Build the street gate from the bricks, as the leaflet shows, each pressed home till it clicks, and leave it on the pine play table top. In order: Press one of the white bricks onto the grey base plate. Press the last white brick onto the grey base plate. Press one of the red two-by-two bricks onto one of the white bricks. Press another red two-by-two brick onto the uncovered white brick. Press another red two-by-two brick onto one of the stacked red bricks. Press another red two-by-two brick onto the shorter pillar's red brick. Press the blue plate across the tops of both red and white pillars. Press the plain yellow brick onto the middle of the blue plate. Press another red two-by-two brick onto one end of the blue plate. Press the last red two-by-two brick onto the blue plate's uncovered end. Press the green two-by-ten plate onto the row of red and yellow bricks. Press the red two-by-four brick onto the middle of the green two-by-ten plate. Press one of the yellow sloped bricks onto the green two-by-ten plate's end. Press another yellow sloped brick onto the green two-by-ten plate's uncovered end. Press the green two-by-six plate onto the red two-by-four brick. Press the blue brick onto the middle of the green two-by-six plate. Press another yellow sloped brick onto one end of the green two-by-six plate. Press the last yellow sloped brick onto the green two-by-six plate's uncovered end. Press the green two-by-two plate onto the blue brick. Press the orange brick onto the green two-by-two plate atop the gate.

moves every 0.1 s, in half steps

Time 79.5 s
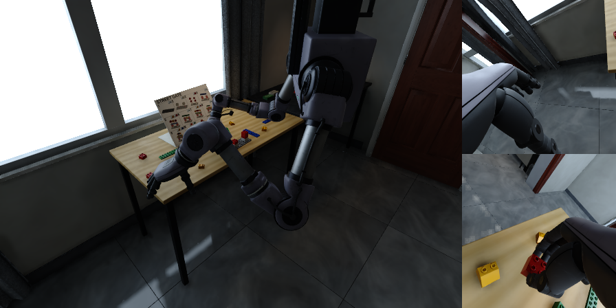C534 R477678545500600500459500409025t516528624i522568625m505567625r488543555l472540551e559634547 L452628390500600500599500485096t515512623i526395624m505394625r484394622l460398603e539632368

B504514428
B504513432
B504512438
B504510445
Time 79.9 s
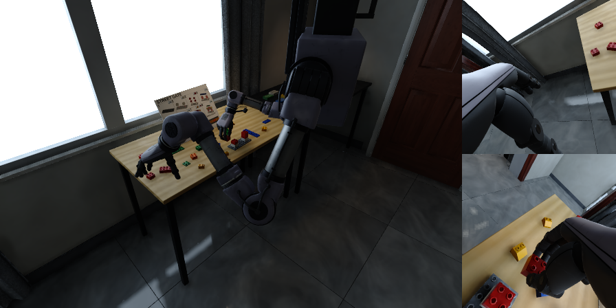C534 R494678558500600500441500419025t516528624i522568625m505567625r488543555l472540551e575635544 L438628411500600500594500466096t515512623i526395624m505394625r484394622l460398603e519632373

B503509454
B502507464
B501505473
B501503483
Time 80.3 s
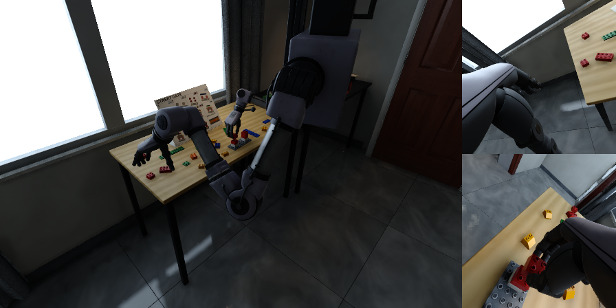C534 R503679564500600500434500425025t516528624i522568625m505567625r488543555l472540551e583635540 L433628423500600500590500456096t515512623i526395624m505394625r484394622l460398603e508632377

hold
hold
hold
hold
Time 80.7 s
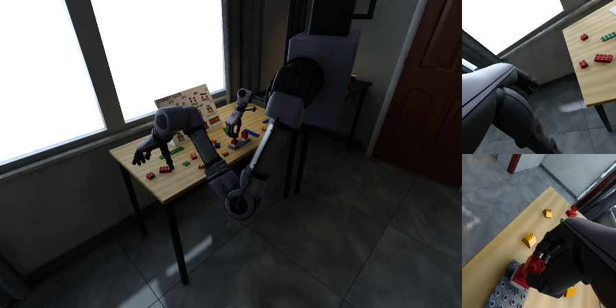C534 R503679564500600500433500426025t516528624i522568625m505567625r488543555l472540551e584635540 L433628423500600500590500456096t515512623i526395624m505394625r484394622l460398603e507631378

hold
R499504502500498500500
R497508505501494498500
R497510503t505542478
R498510500
